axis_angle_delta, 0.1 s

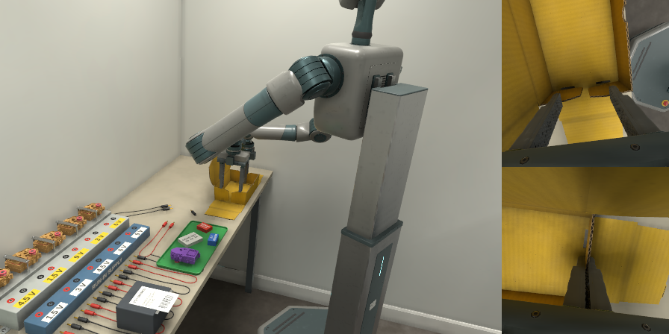R 619 -94 19, 0 0 -100, 46 -89 0, 2. L 513 103 79, 1 0 -100, -89 -45 -1, 78. Base. Camera -668 1283 860, 62 -69 -38, -72 -69 7

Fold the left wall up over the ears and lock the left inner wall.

right position: 0.0 0.0 -1.1; rotation: -0.21 -0.93 -0.30 0.1; gripper: 0.0
left position: 0.0 0.1 -0.5; rotation: 0.56 0.83 -0.02 0.4
base: 0.0 0.0 0.0
